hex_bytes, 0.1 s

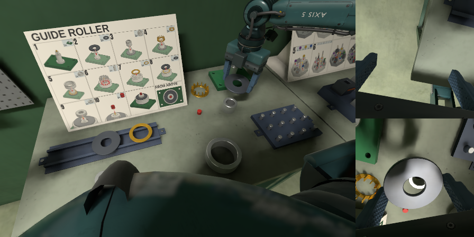R 199 357 437, 1 100 -4, 69 -3 -73, 83. L -416 321 79, 0 100 0, 96 0 29, 110. Base. Head -17 52. Camera 466, 0 78 62, 100 0 0

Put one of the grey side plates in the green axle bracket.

88C7B17C77D07FB729622800800800800800800000800800800800800
